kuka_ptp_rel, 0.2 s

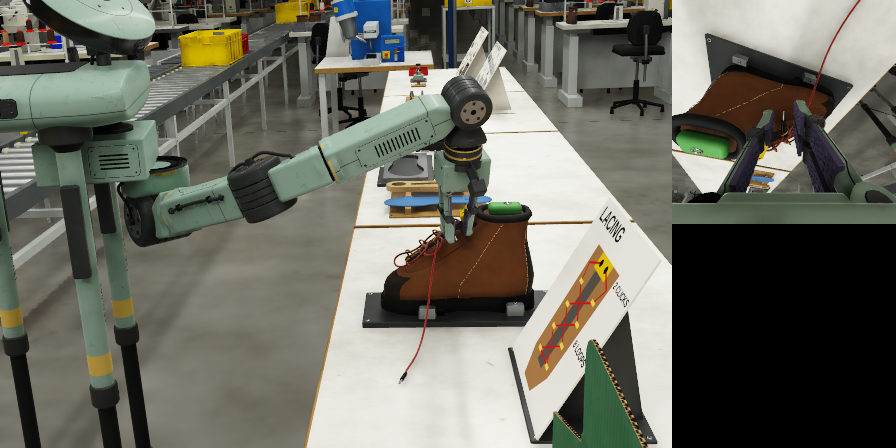R joints 58 106 -76 54 -65 109 88, 776 -231 191, 1 32 -95, -99 -13 -5, 24. Torso joints 617. Base. Camera 463 -1659 647, 7 95 -29, 100 -8 -5

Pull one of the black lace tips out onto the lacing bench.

PTP_REL {A1 0.23, A2 -0.58, A3 -0.14, A4 1.09, A5 -0.12, A6 -0.69, A7 0.46}
GRIP(13.2)
